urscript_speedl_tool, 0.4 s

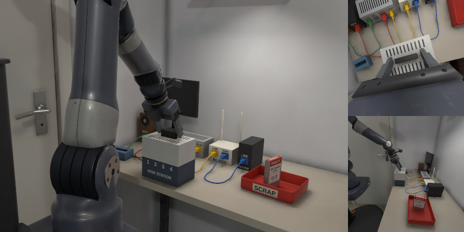R -7 295 1061, 30 87 39, 80 0 -60, 75. Camera 460, 1 23 97, 100 -3 0

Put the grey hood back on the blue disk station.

speedl(in_tool([-0.002, 0.000, -0.022, 0.00, 0.00, 0.00]), a=5)
rq_move(80)
